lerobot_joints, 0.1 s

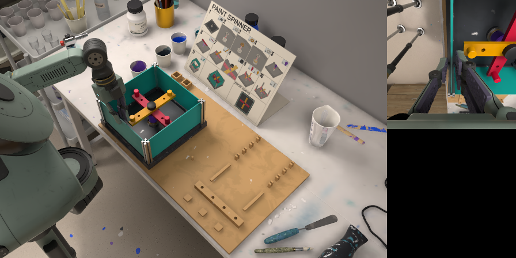R joints -110 103 62 126 49 96 -120, 472 170 168, 2 -25 -97, 100 8 0, 14. Torso joints 590. Camera 146 -634 1195, 37 48 -80, 78 -62 -1
{"j1.pos": -110.3, "j2.pos": 103.2, "j3.pos": 62.2, "j4.pos": 126.2, "j5.pos": 49.1, "j6.pos": 96.2, "j7.pos": -119.6, "grip.pos": 12, "t1.pos": 589.9}

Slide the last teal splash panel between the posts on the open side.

{"j1.pos": -109.2, "j2.pos": 107.2, "j3.pos": 57.1, "j4.pos": 122.9, "j5.pos": 43.4, "j6.pos": 98.5, "j7.pos": -121.2, "grip.pos": 45, "t1.pos": 589.9}
